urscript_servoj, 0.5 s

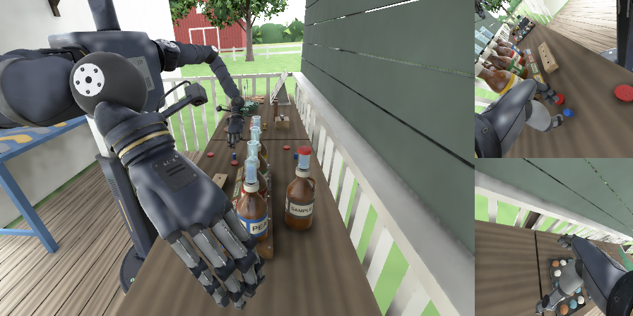R joints 91 65 -90 85 66 -62 44, 631 -440 347, 0 0 -100, 95 -30 0, 96, tips 15 -26 115, 21 120 115, 4 120 116, -13 121 113, -28 116 93. L joints 58 87 -108 108 127 -31 -97, 294 355 87, 0 0 -100, -20 98 0, 29, tips 15 -25 124, 24 -69 125, 6 -69 125, -10 -40 66, -21 -39 60. Torso joints 784. Base. Camera 753 -597 583, -37 80 -48, 92 39 -6
servoj([1.5939, 1.1299, -1.5785, 1.4919, 1.1469, -1.0882, 0.7745]) # right
rq_move(0) # right
set_thumb([0.015, -0.026, 0.115]) # right
set_index([0.021, 0.120, 0.115]) # right
set_middle([0.004, 0.120, 0.116]) # right
set_ring([-0.013, 0.121, 0.113]) # right
set_little([-0.028, 0.116, 0.093]) # right
servoj([1.0138, 1.5184, -1.8859, 1.8888, 2.2220, -0.5390, -1.6864]) # left
rq_move(178) # left
set_thumb([0.015, -0.025, 0.124]) # left
set_index([0.024, -0.069, 0.125]) # left
set_middle([0.006, -0.069, 0.125]) # left
set_ring([-0.010, -0.040, 0.066]) # left
set_little([-0.021, -0.039, 0.060]) # left
set_torso([0.784])
set_base([0.000, 0.000, 0.0000])

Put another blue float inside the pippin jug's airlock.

servoj([1.5945, 1.1293, -1.5784, 1.4917, 1.1470, -1.0891, 0.7743]) # right
set_little([-0.028, 0.117, 0.093]) # right
servoj([1.1257, 1.4557, -2.0690, 1.8277, 2.3299, -0.4819, -1.8007]) # left
rq_move(179) # left
set_index([0.024, -0.068, 0.125]) # left
set_middle([0.006, -0.069, 0.126]) # left
set_ring([-0.010, -0.040, 0.067]) # left
set_base([0.000, 0.000, -0.0003])
